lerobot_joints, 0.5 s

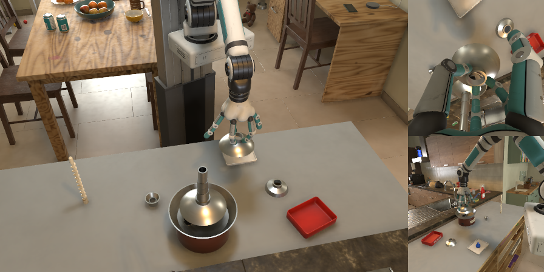R joints 19 30 98 0 48 -3, 599 -185 283, 6 -2 -100, 96 -28 7, 36, tips 0 -25 146, 89 -29 145, 16 21 146, -16 21 146, -95 -31 143. Torso joints 839. Base. Camera 1313 -745 1096, -64 38 -67, 52 85 0
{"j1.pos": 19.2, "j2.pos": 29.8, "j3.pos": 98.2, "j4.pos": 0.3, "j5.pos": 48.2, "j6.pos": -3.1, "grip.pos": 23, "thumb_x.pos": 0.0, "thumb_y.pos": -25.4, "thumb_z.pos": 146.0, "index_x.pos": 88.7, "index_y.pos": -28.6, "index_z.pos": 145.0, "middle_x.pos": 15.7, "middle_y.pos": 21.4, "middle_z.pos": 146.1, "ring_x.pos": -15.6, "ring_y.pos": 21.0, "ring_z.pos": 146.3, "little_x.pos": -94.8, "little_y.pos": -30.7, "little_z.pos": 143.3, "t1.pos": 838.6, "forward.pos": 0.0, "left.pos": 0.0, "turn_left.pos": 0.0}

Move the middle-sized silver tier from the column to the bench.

{"j1.pos": 16.6, "j2.pos": 35.3, "j3.pos": 103.9, "j4.pos": -0.1, "j5.pos": 37.1, "j6.pos": -1.7, "grip.pos": 13, "thumb_x.pos": 0.0, "thumb_y.pos": -15.4, "thumb_z.pos": 142.0, "index_x.pos": 89.4, "index_y.pos": -28.5, "index_z.pos": 145.1, "middle_x.pos": 9.7, "middle_y.pos": 13.4, "middle_z.pos": 142.1, "ring_x.pos": -8.5, "ring_y.pos": 14.1, "ring_z.pos": 142.3, "little_x.pos": -99.6, "little_y.pos": -32.2, "little_z.pos": 139.8, "t1.pos": 838.7, "forward.pos": 0.0, "left.pos": 0.0, "turn_left.pos": 0.0}
